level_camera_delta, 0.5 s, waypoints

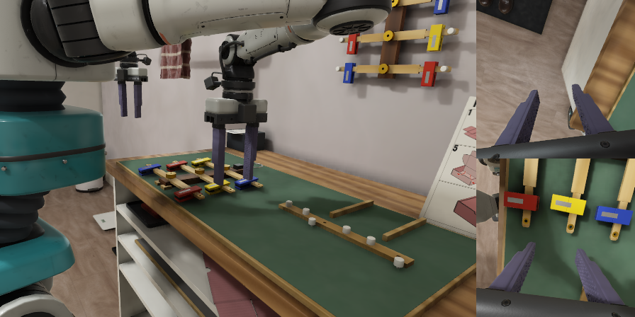R -1 204 685, -1 100 0, 81 1 59, 67. L -391 140 1223, 1 100 0, 91 -1 -42, 54. Base. Camera 279, 1 23 97, 100 -4 0

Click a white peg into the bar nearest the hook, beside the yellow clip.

R621508481500500499500 L500500500 B500500500
